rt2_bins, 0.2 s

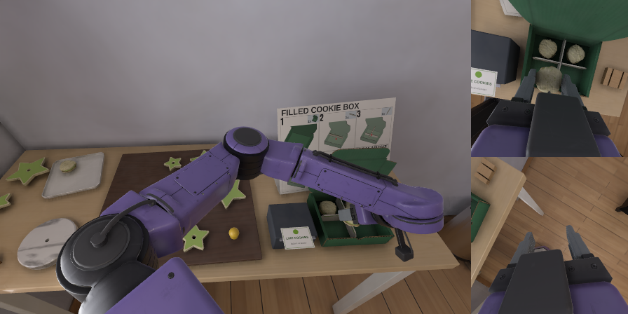R 476 -292 187, 47 0 -88, 0 -100 0, 66. L 566 67 119, 29 36 -88, 77 -64 -1, 53. Base. Head 46 45. Camera 107 58 668, 49 51 -71, 72 -69 0

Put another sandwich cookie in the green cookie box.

0 128 128 128 128 128 128 77 145 102 122 128 129 126 117 128 128 128 128 128
